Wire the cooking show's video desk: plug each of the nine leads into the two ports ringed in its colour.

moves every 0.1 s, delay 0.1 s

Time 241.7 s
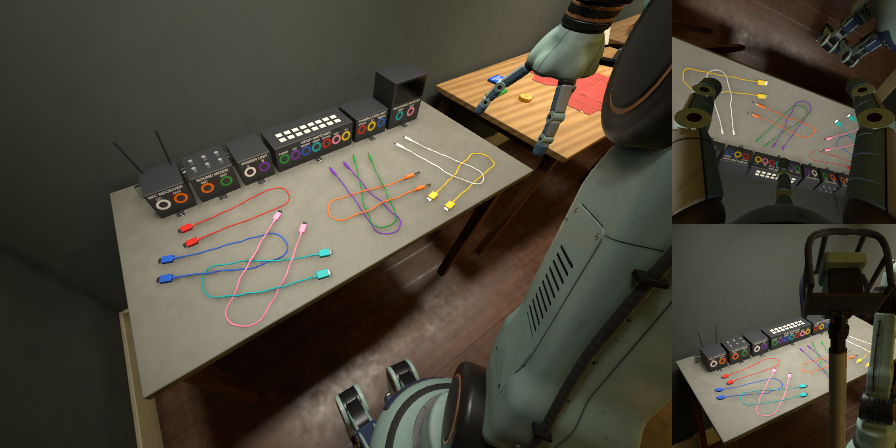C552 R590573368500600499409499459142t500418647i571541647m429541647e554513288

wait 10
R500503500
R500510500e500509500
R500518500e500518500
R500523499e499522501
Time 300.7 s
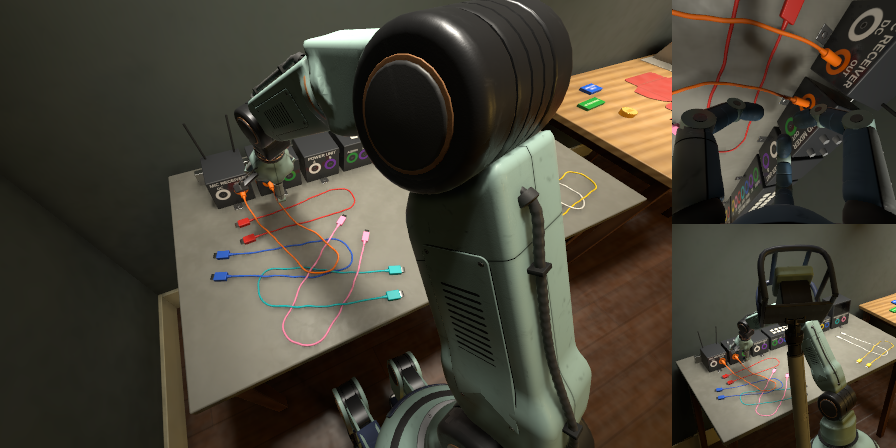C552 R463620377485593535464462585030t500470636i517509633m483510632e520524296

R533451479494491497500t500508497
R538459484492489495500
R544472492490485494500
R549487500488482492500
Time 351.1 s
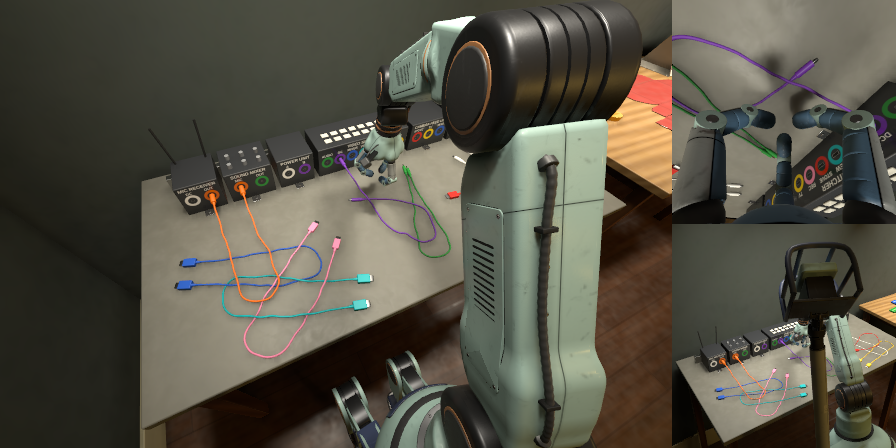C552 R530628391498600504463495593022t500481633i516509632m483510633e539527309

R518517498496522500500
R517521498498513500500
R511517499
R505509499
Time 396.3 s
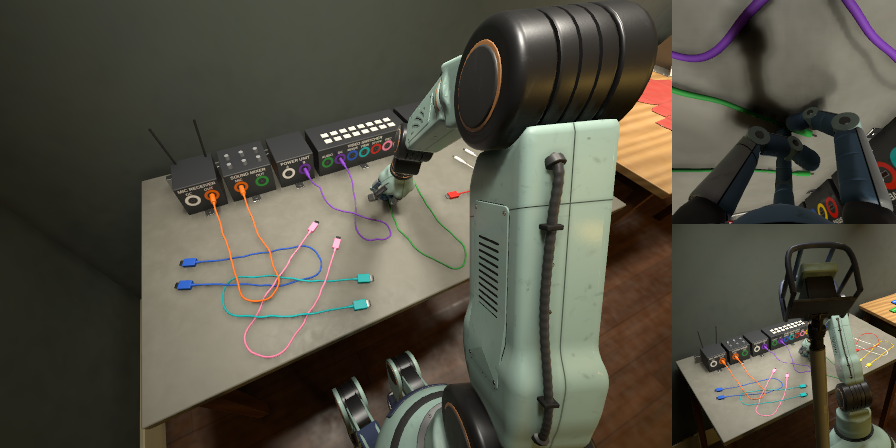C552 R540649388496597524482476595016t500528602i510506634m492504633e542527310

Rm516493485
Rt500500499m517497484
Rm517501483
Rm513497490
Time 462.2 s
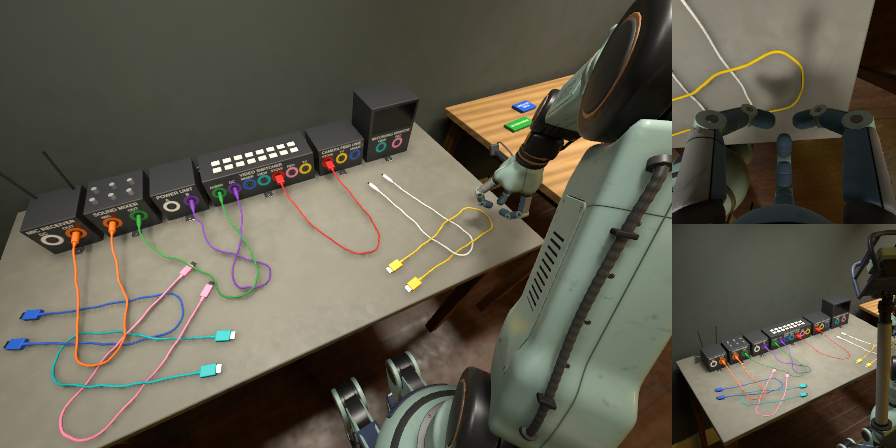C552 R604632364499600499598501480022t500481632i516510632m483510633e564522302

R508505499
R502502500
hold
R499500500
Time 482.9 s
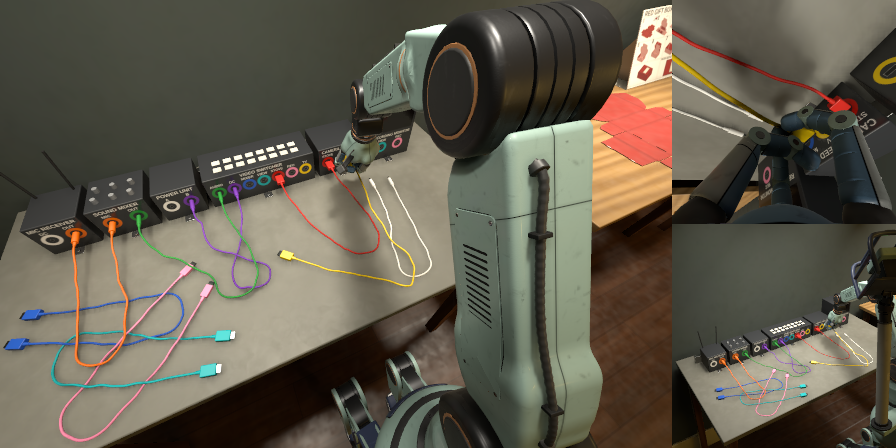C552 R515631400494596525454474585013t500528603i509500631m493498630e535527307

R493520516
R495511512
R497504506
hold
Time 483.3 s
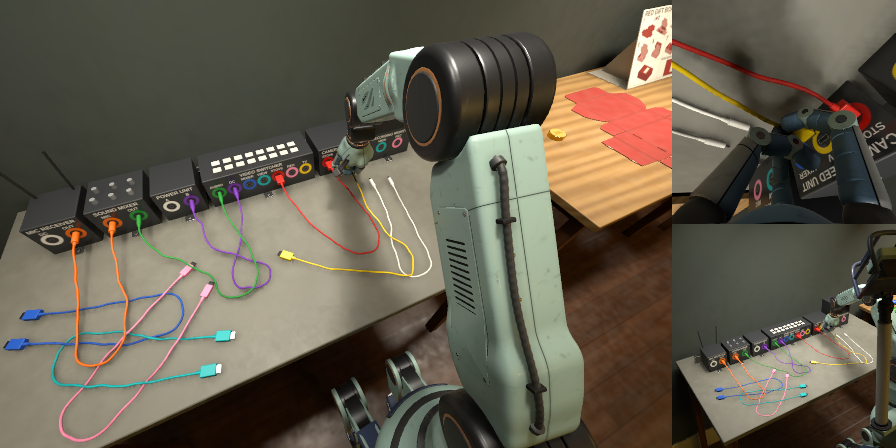C552 R513639406494596526454474585013t500528603i509500631m493498630e533534315

hold
R500500500
R500500501
R498499503500500501500
R496498505499500501500
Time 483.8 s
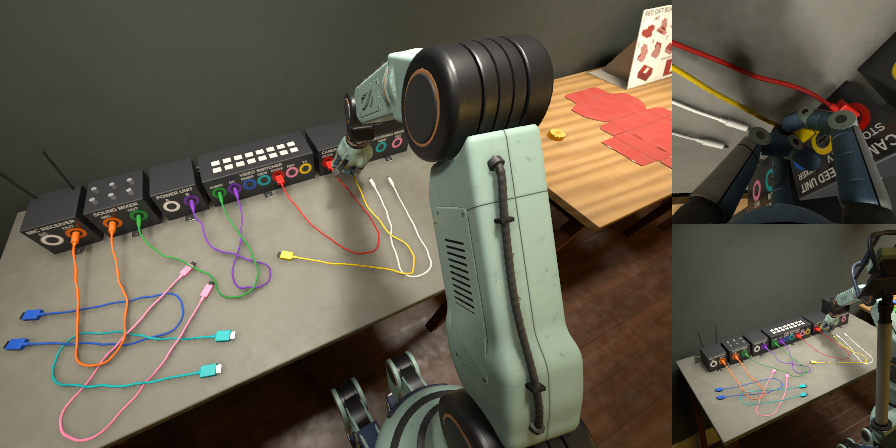C552 R512639406494596526454474585013t500528603i509500631m493498630e533535316

R495498507499501502500
R495498507499501502500
R498500506
R500502505
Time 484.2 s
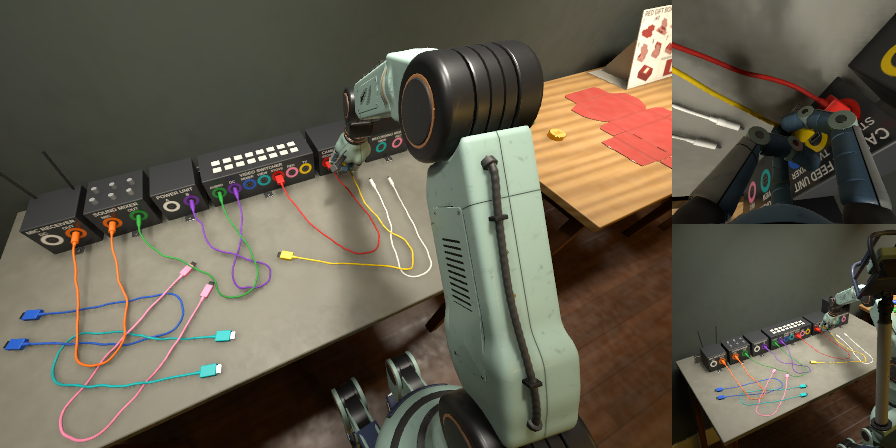C552 R510638409492596525455474586013t500528603i509500631m493498630e532537317

R501504505
R501503505
R499501505
R497499505501500501500
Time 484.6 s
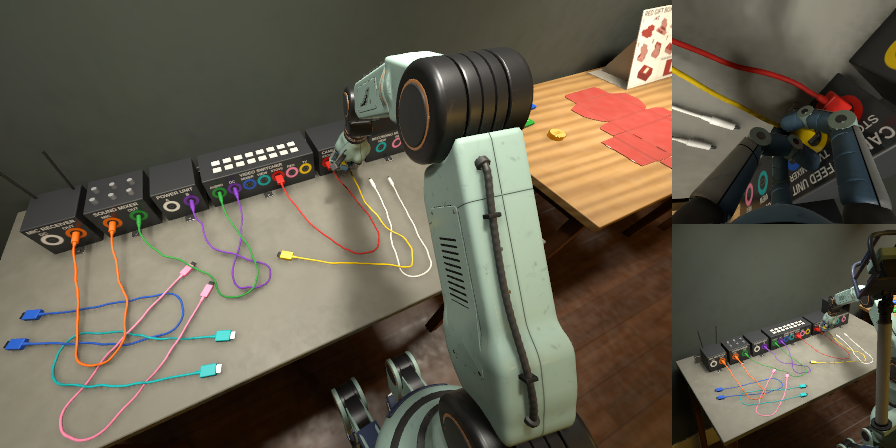C552 R511640411492596525455474586014t500528603i509499631m493498629e532539319

R496499506506500503500
R495499508510500504500
R495499510509500503500
R495500512505500502500
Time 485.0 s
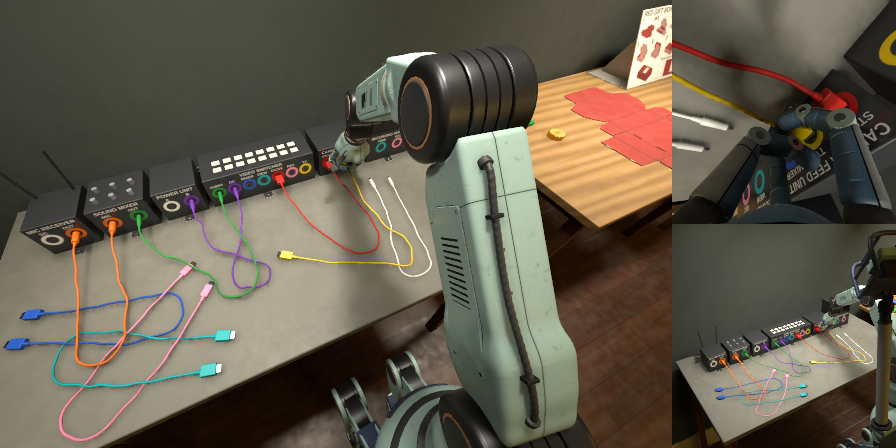C552 R509639413489594532456466583015t500528603i509496629m493494628e532537319

R494500513
R494500512
R497501506501500500500t500500499
R500501500
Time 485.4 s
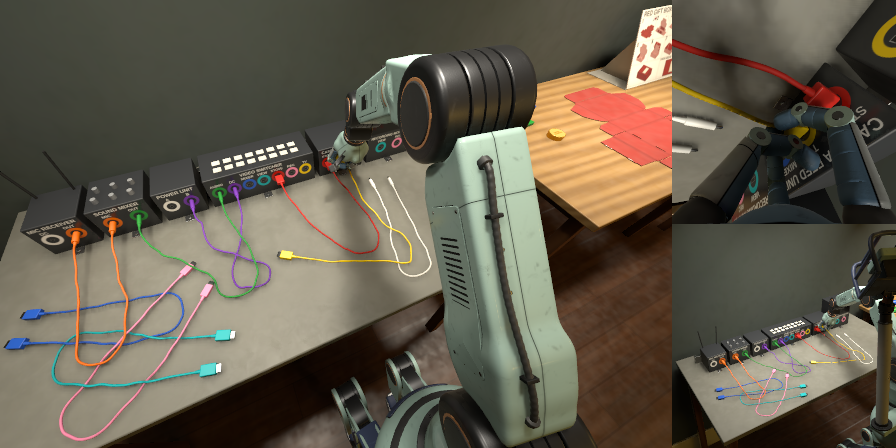C552 R508639416487593536457462582019t500528603i509492627m493490625e532538319

R502501496
R502501494i486504494m513506495
R501501496i486501492m513503493
hold
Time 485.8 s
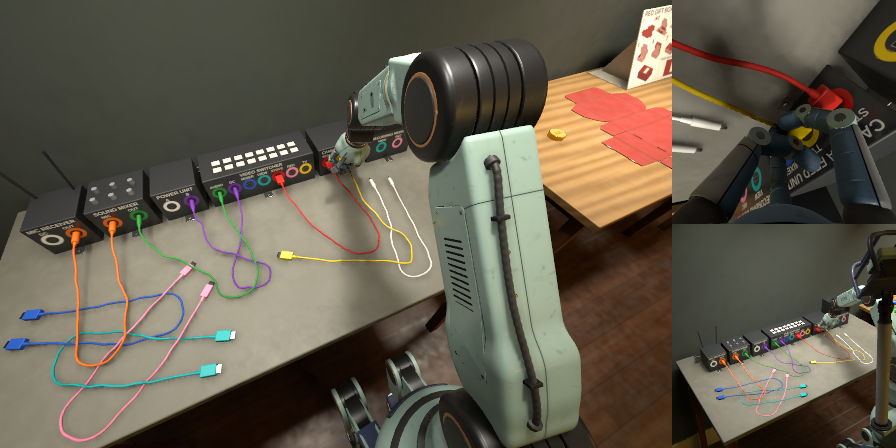C552 R509639413487592537457461581014t500528602i509498630m493496628e533536317

hold
R500500500t500476523i507508503m492512505
R499500501t500454531i511512503m487516505
Ri512513503m485518505
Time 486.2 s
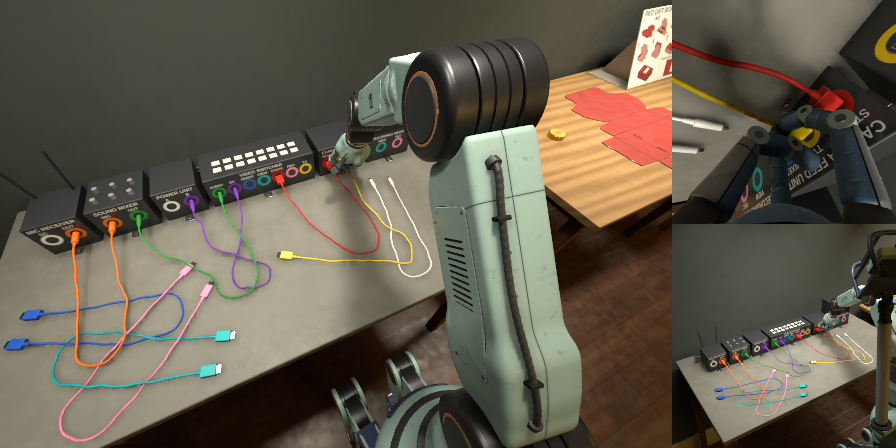C552 R509639413487592536457462581012t500525606i509499630m493497629e533536317

R499500502t500471513i511514503m487515504
R499501500t500479508i509513502m494510501
R501500496t500482508i502509501m502499499
R504494491t500483508i497498500m505495499
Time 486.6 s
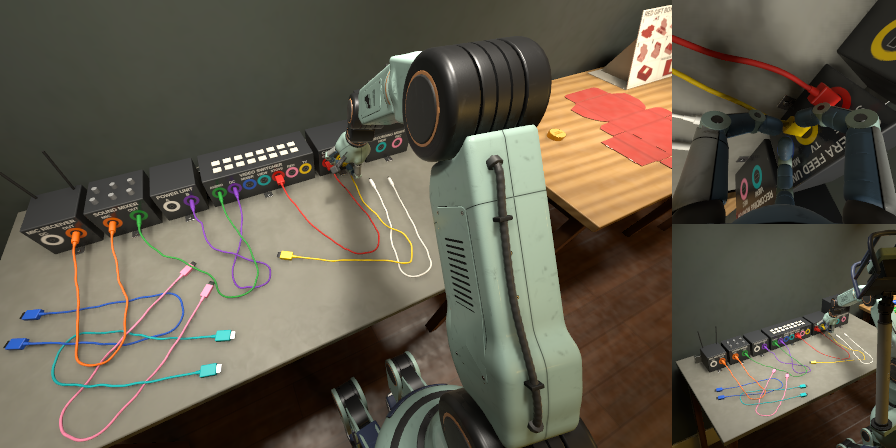C552 R509638413487592537457461581026t500488628i521513633m478515634e533535316

R505486487t500486507i495495500
R506476482
R508470476499498500500t500504499
R507475466499495500500t500509497
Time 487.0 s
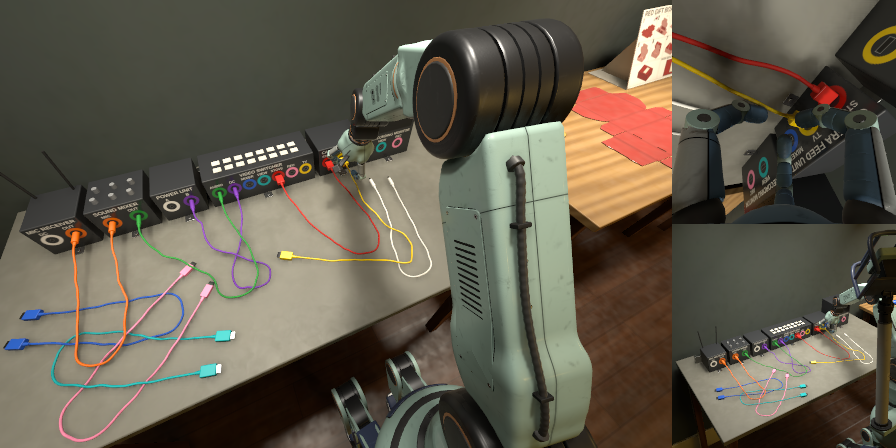C552 R511632408487592537457461581031t500471636i518511633m483510633e535530311

R505484458498493500500t500509497
R503489450498490499500t500506498
R501491443497488499500
R495492439497485499500
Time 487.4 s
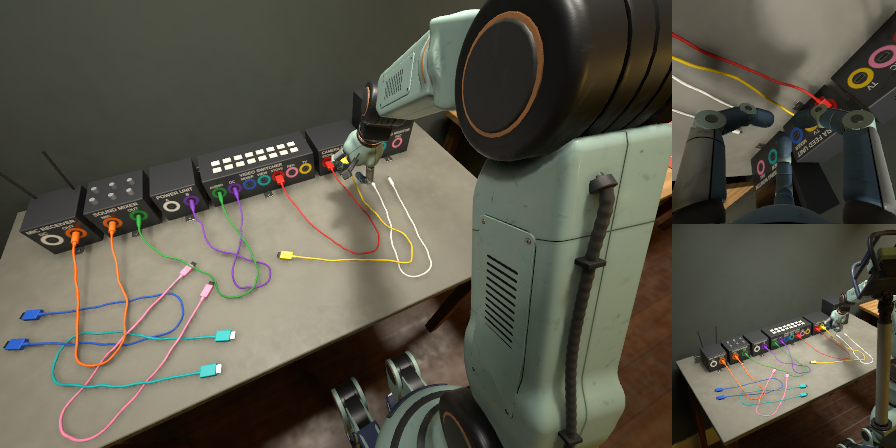C552 R513624390483593534448463577024t500480633i517510633m483510633e538519296

R489494439496481499500
R483497444495478498500
R477499450495477497500
R474500459496477497500
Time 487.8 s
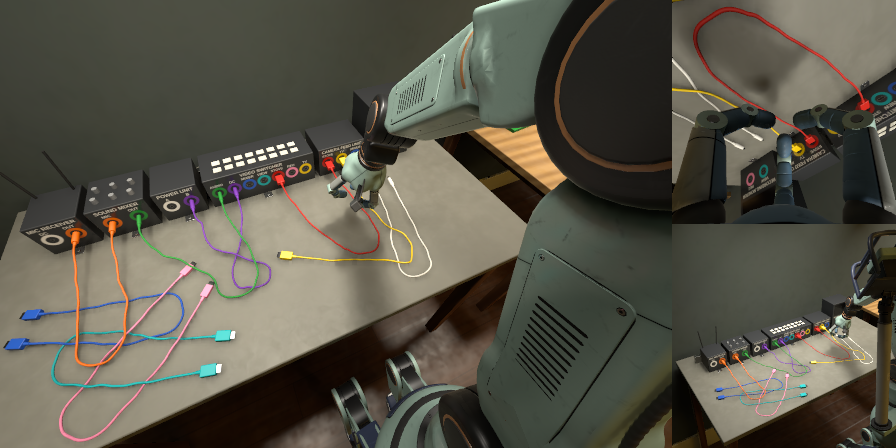C552 R509621364477594524429467562023t500481633i517510633m483510633e540511279

R472502468496478498500
R468505484496480498500
R463509497497481498500
R461514504498483498500
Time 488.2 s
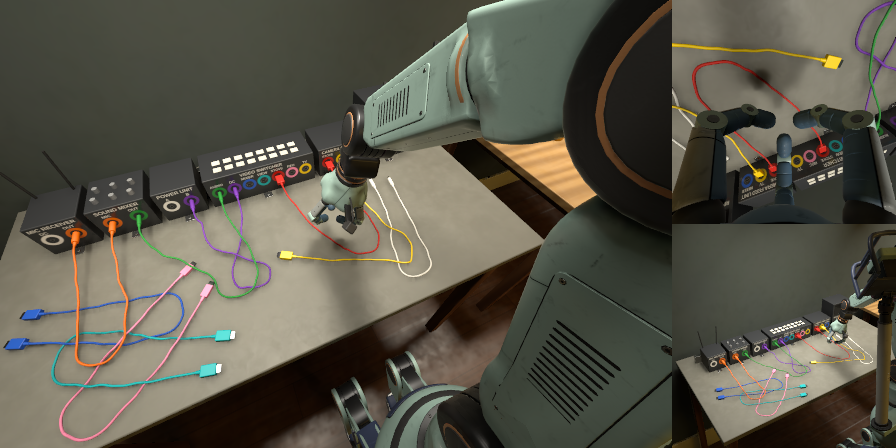C552 R497622350475596512411473537023t500481633i517510633m483510633e539511277

R462519503498486498500
R469524493499492499500
R477526483500496500500
R485520482
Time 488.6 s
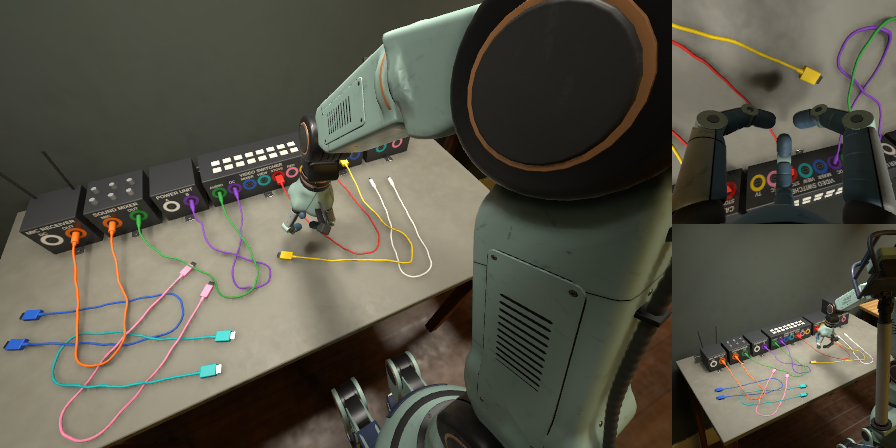C553 R481630349477597504405477519023t500481633i517510633m483510633e532516287

R491513487
R496506493
hold
hold
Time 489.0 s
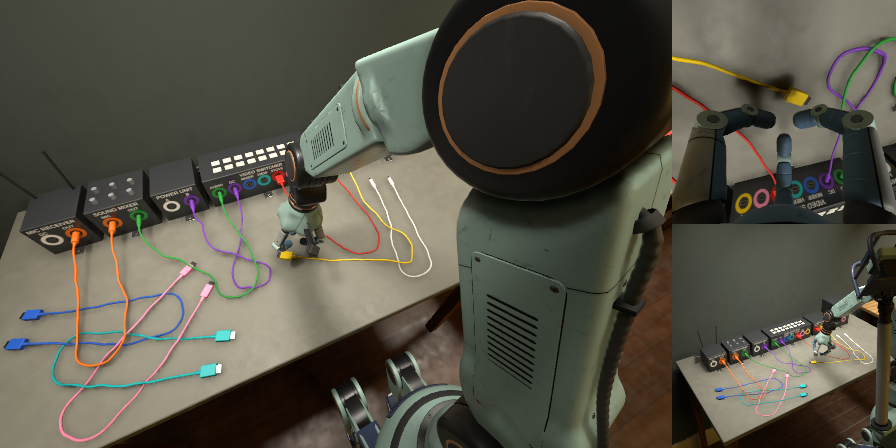C552 R476636343477597504404477518023t500481633i517510633m483510633e529517288

hold
Rt500506504
Rt500516503
Rt500521495
Rt500526483
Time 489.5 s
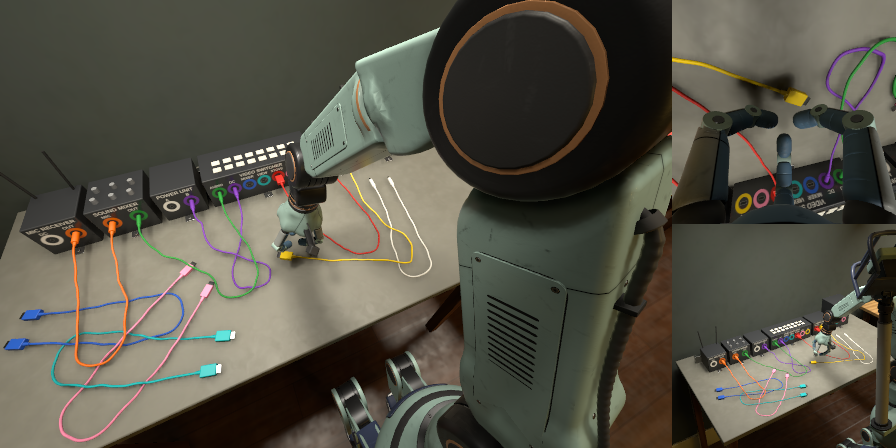C552 R476636343477597504404476518019t500487636i517510633m483510633e529517288

Rt500525480
Rt500522478
Rt500518480
hold
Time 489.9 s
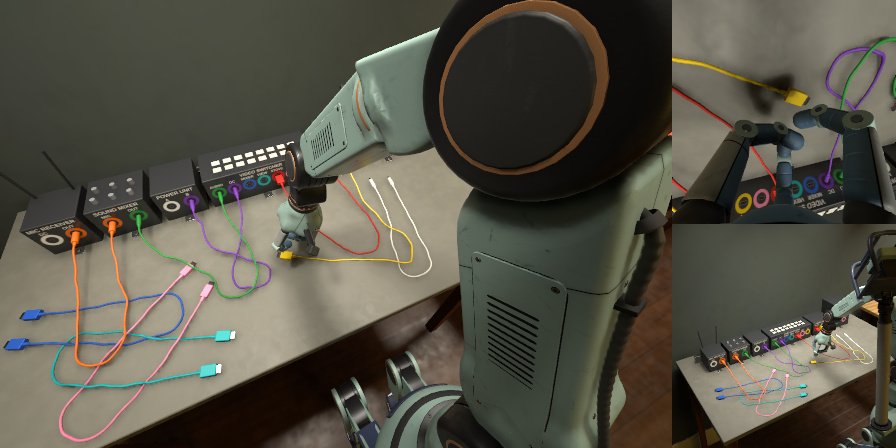C552 R476636343477597504404476518022t500518616i517510633m483510633e529517288

hold
R501507497500499500500
R502515493500497500500
R502524490500496500500
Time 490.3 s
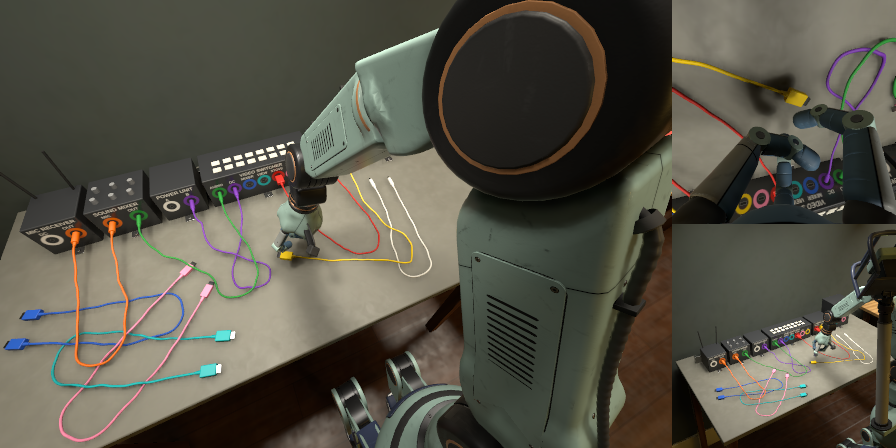C552 R477637343477597504404476517029t500528602i517510633m483510633e529517288

R502528490500496500500
R502523494
R501515498
hold
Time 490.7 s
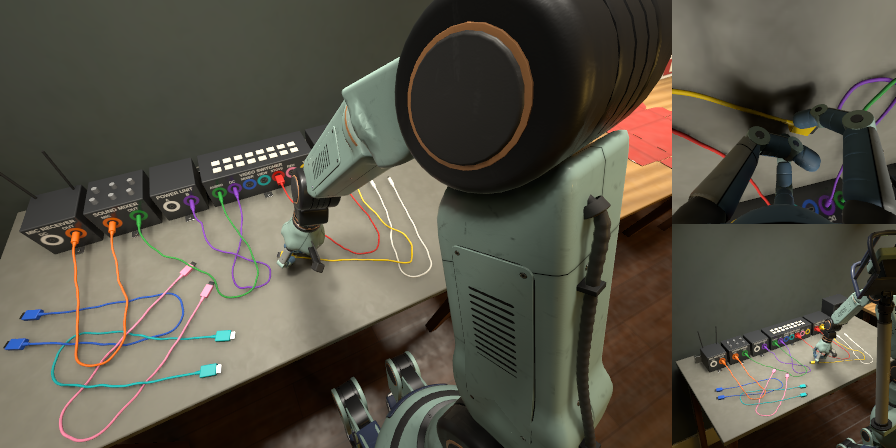C552 R477648339476597503404476513029t500529602i517510633m483510633e526520292

hold
hold
Ri491494502m509494502
Ri489494500m510494501
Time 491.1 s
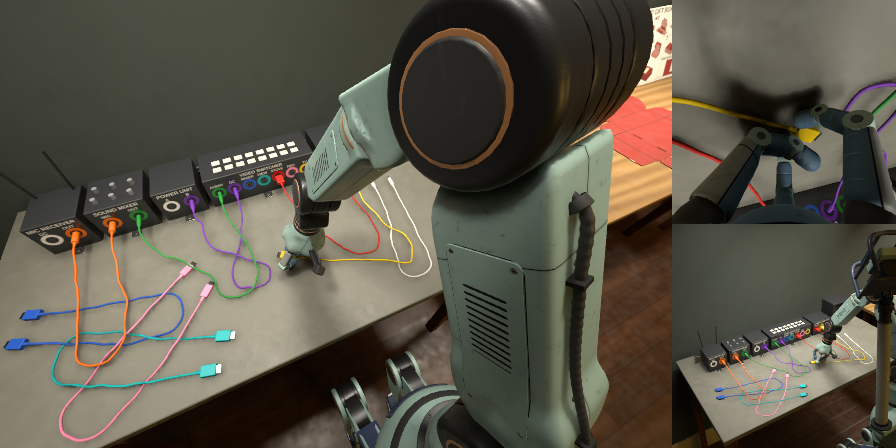C552 R478649339476597503404476513029t500529602i517510633m483510633e525520293

R500501500i487492495m513492495
Ri485491489m515491489
Ri485491485m515491485
Ri484493485m516493485
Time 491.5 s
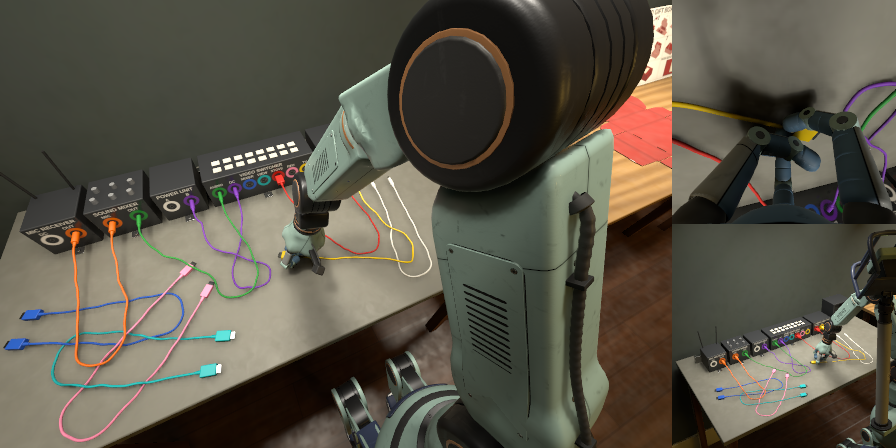C552 R478649339476597503404476513014t500529602i508501631m492502631e525520293

Ri483497485m517496485
Ri484499487m516499487
Ri484500488m516499488
Rt500500499i484500489
hold
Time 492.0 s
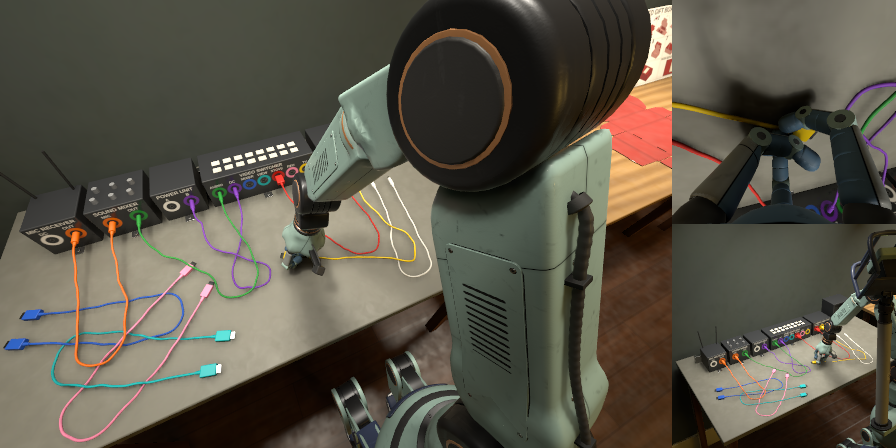C552 R478650339476597503404476513014t500529602i508498629m492499629e525520293

hold
R500495500
R500488500
R500476500
R500466501
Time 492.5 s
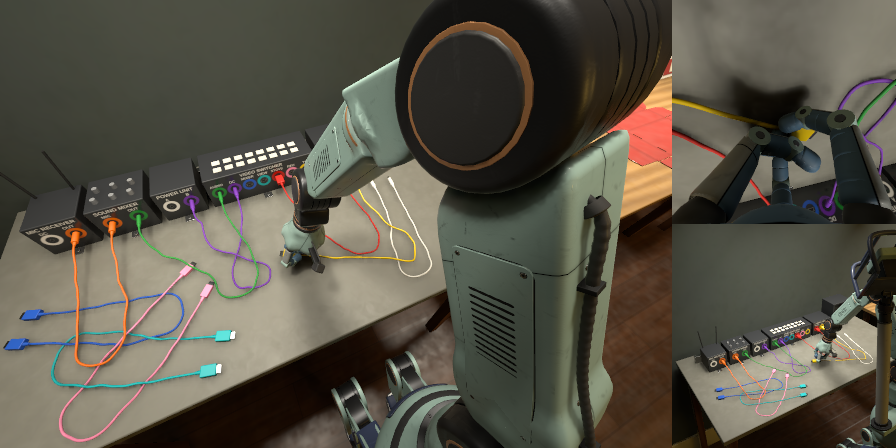C552 R478646339476597503404476513014t500529601i508498629m492499629e526519292

R501458504500503500500
R502457510500507501500
R505468520500514501500
R508483531500520501500
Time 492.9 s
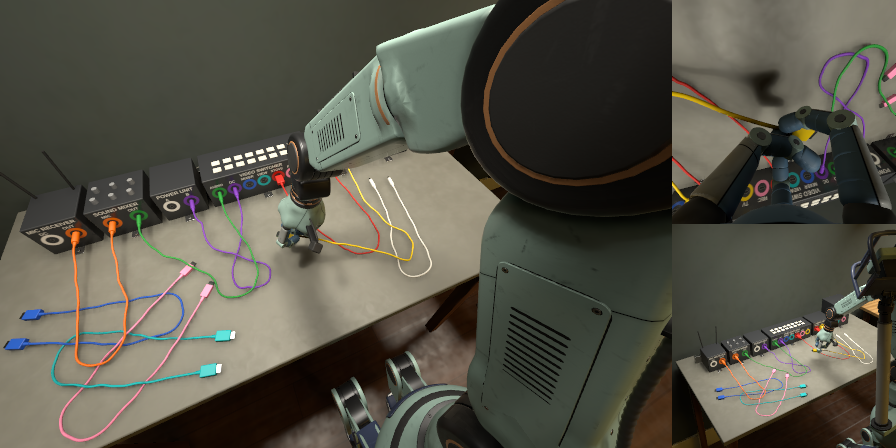C552 R478628342476597505405475520014t500528601i508498629m492499629e533514283

R510493541501526501500
R511498545502530501500
R511500546502532501500
R511501547502532501500
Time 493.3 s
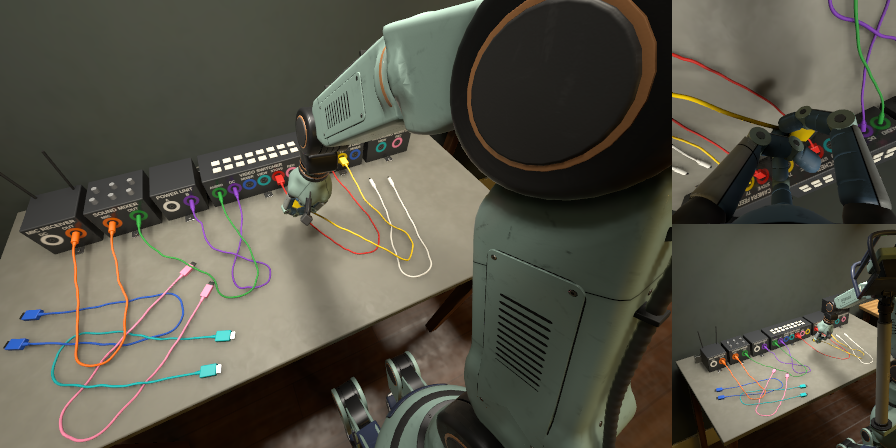C552 R483625360479596515421474556014t500529601i508498629m492499629e532515286

R511501546502531500500
R510502544503529500500
R505509540503524500500
R501517536502518500500
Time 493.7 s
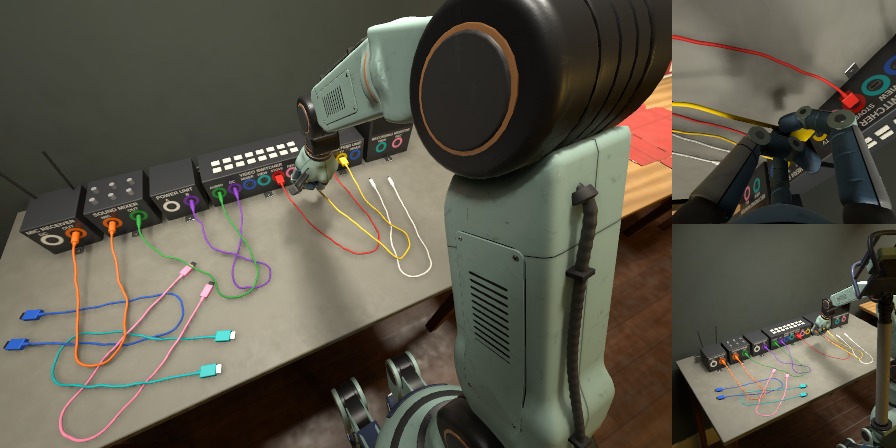C552 R487626380488596526453472584014t500528601i508498629m492499629e529520296

R496526529501509500500
R493530522501503500500
R493523517
R494512512
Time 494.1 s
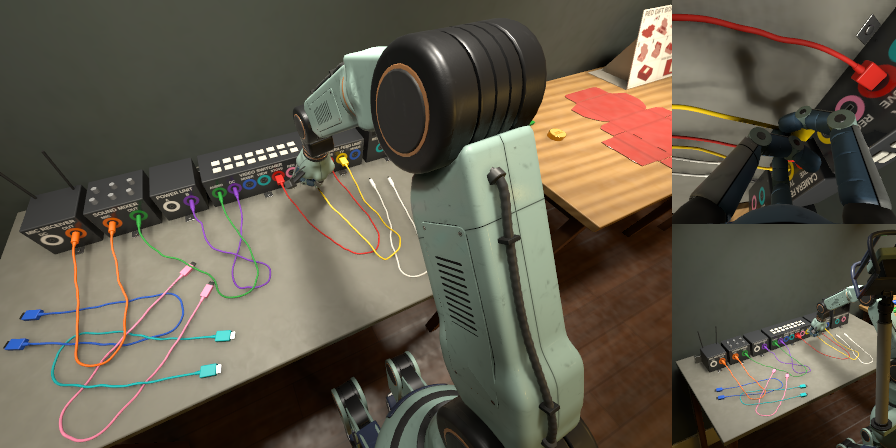C552 R486638392492596528464471589014t500529601i508498629m492499629e524530307

R497504506
R499501502
hold
hold
R498498502499500501500
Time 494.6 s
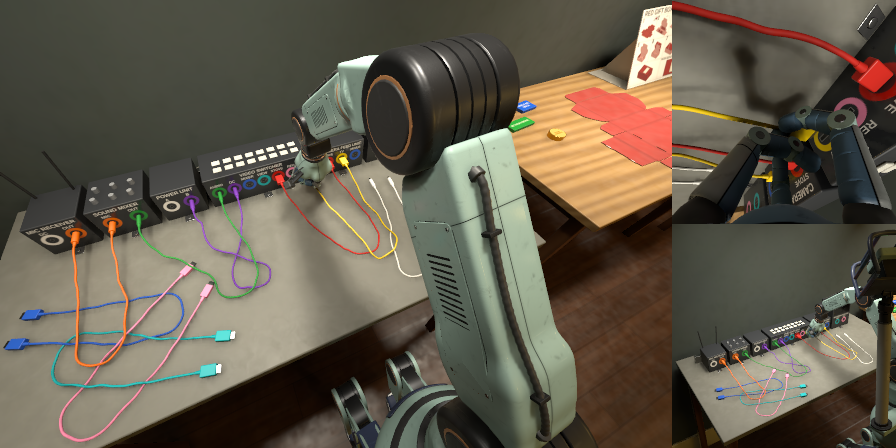C552 R485640395491596528464471589014t500529601i508498629m492499629e523533310

R495497505
R494497506498499501500
R494498505498499502500
R498500505
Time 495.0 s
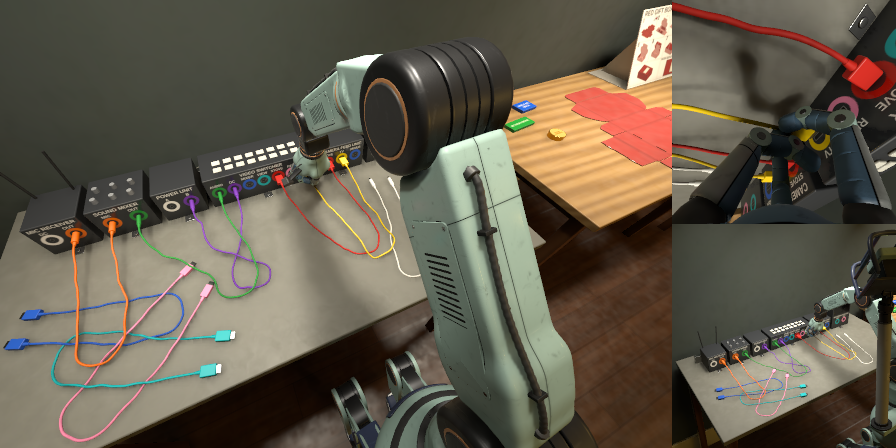C552 R483639396490596526464472589014t500528601i508498629m492499629e522534311

R501502505
R502504506
R501503506
R499501504
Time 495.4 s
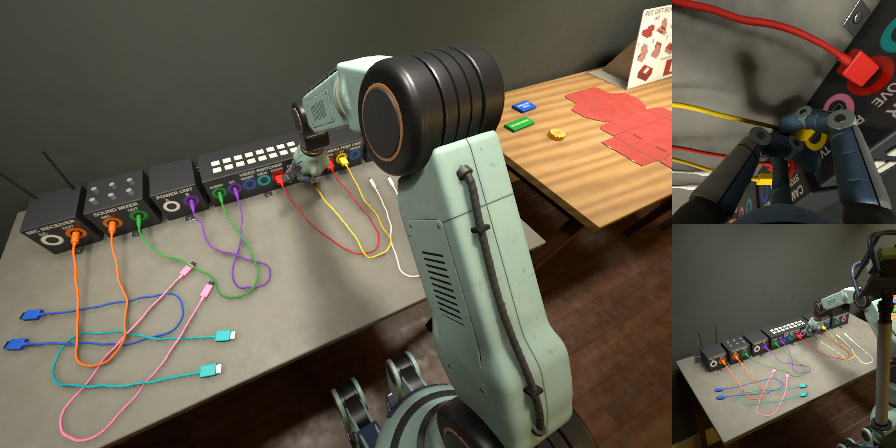C552 R483639399489596525464472589014t500529601i508498629m492499629e522536313

R497499504
R496499506505500502500
R496500509509500504500
R496500510508500504500
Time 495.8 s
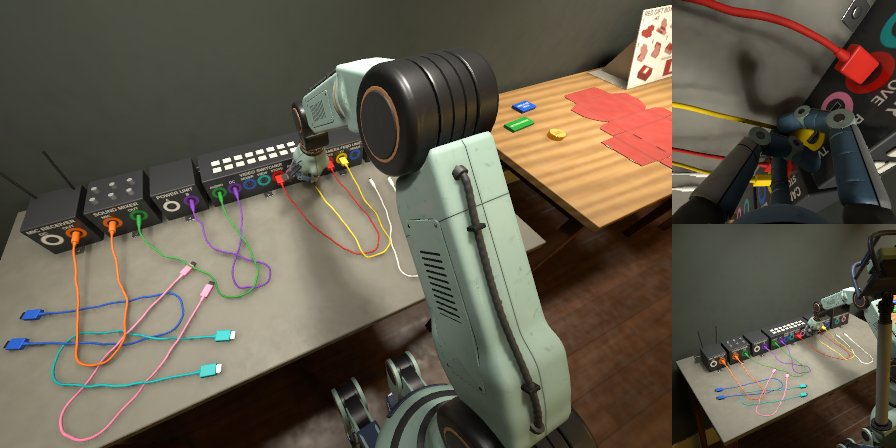C552 R482640400488595528465469588014t500528601i508496627m492497628e522537314

R495500511
R494500512502500501500
R495501511
R498500506
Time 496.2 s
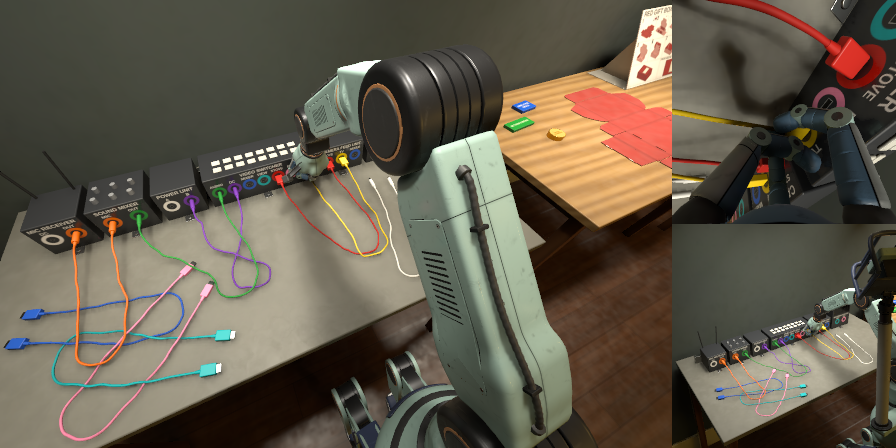C552 R481640403484593535466462586018t500529601i507492625m491493625e522536314

R500500500t500500501
R502500496
R503500494i484505492
R502501496i484503490m517502489
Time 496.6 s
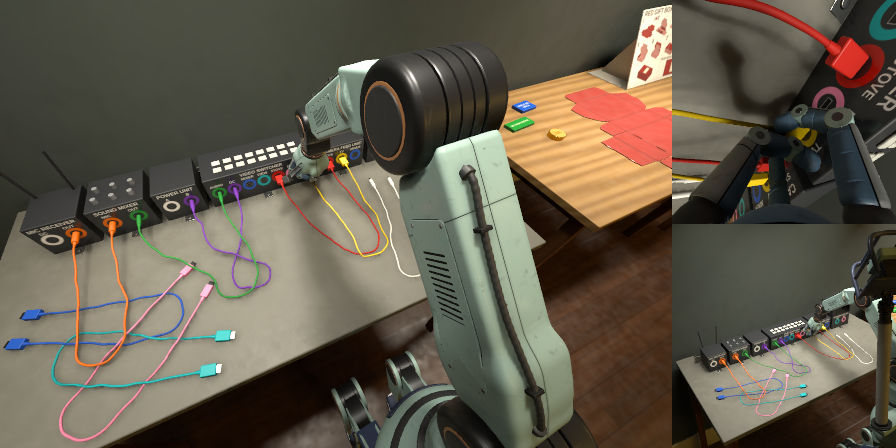C552 R481639402484592535466461586016t500529602i508494626m492495627e523535312

R501501498i483500488m517499487
hold
hold
R500500500t500476522i509510506m491509506
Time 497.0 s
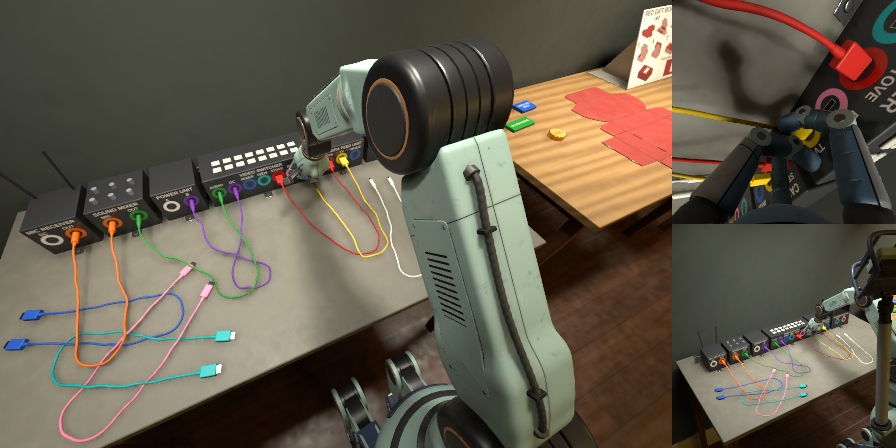C552 R482639401484592535466461586014t500529602i508497628m492498628e523534312

Rt500454530i513513506m487513506
Rt500457526i515515506m486514506
Rt500469513i512514504m489514504
R500501500t500478509i507512502m496511502
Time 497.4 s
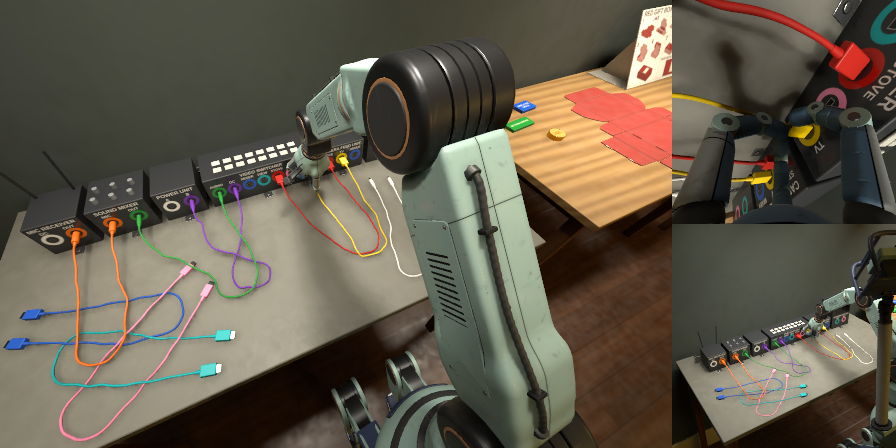C552 R482638401484592536466461586017t500492627i519508633m481508633e523534312

R502499495t500481508i498502500m503501500
R504491490t500482509i494497499m505496499
R506483486t500486506i494495498
R506475481500501500500i496496499
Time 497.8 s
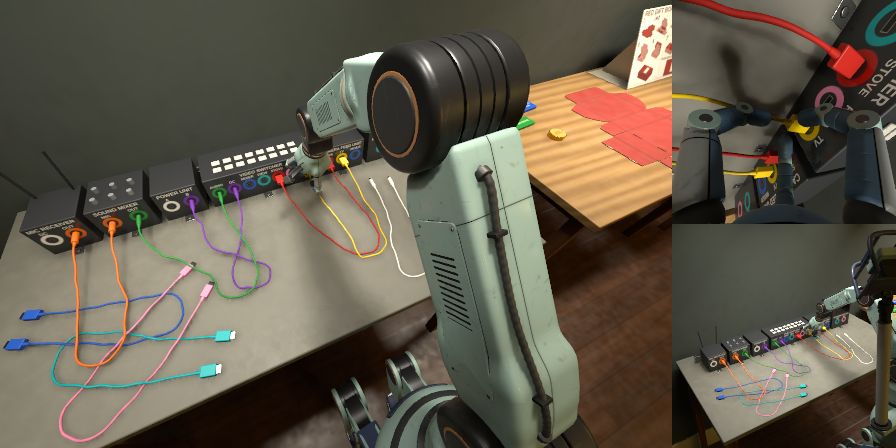C552 R483635398484592535466461586032t500473635i519512634m482512634e524532310

R504472475t500506498
R499478466499501499500t500511497m501499499
R494487458497502499500
R489492449497504499500
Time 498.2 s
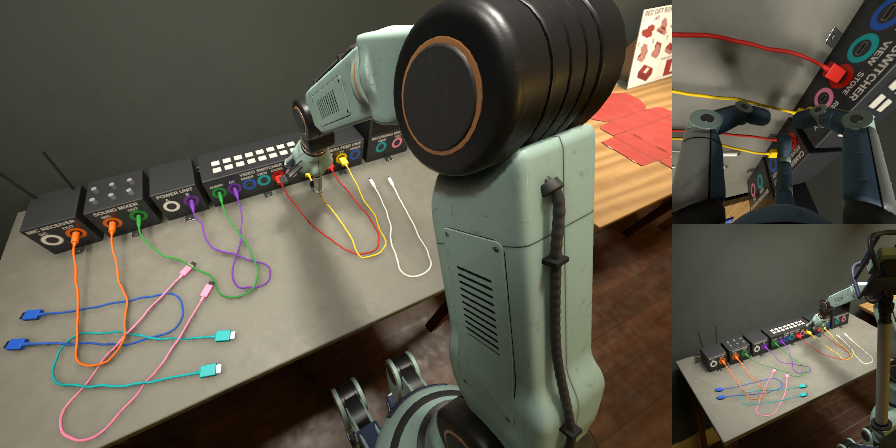C552 R483626386485593535467462587025t500477634i517510633m483510633e527523299

R487494442497504499500
R486494438496504498500t500501500
R485495438495504498500
R482495439496504499500
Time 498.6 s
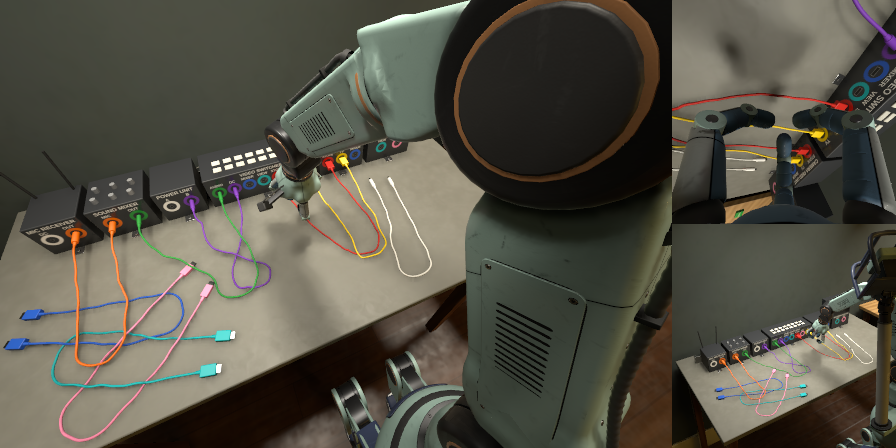C552 R478622360489594532472467590022t500480633i517509633m484510632e530515286

R479496440496505499500
R476497441495505499500
R473498443494505499500
R469499444494505499500
